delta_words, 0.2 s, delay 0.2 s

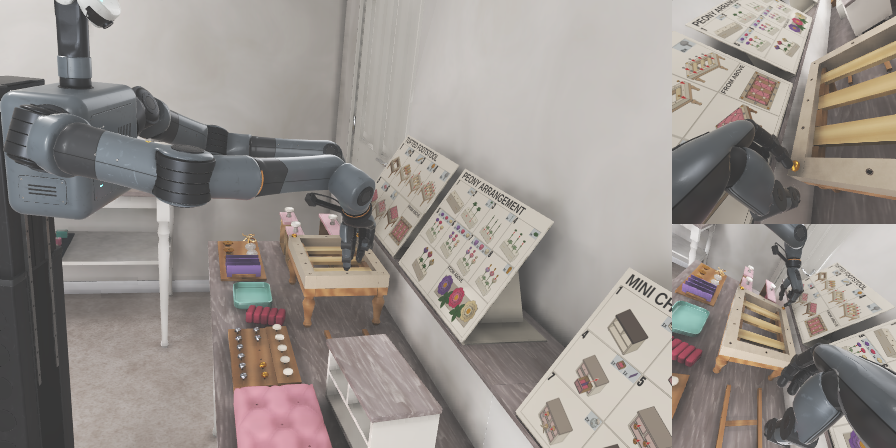R 75 505 1276, 0 100 0, 30 0 95, 42, tips 17 17 124, 26 76 124, 6 76 125, -13 40 66. L 102 581 1743, 8 99 7, -79 2 61, 12, tips 17 -26 124, 25 -67 125, 6 -44 73, -13 -41 65. Base. Camera 759, 3 32 95, 100 -8 0

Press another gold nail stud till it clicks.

R near 1 open 1t500500500i500500500m500499500r500501499 L left 1 down 19 near 1 tipaway 0t500500500i501500500m500500501r500501501 B500500500
